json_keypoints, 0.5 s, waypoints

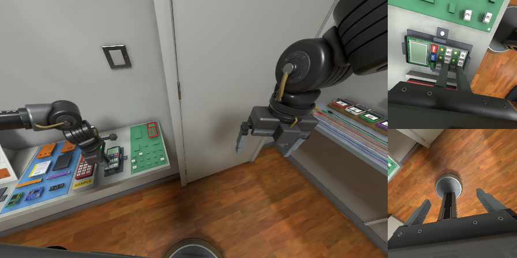R 353 -158 320, 0 0 -100, 0 -100 0, 110. L 438 450 50, 0 0 -100, -91 -42 0, 20. Camera 133 6 594, 72 5 -69, 7 -100 0
{"right": {"points": [353.3, -158.0, 440.2, 353.5, -92.8, 320.3, 353.4, -222.8, 320.1]}, "left": {"points": [438.0, 449.2, 170.0, 419.7, 441.2, 50.0, 456.2, 457.9, 50.1]}}

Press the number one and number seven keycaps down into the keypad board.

{"right": {"points": [353.1, -158.1, 440.3, 353.2, -92.8, 320.4, 353.2, -222.8, 320.2]}, "left": {"points": [452.1, 457.3, 171.6, 433.8, 449.1, 51.6, 470.3, 465.8, 51.6]}}
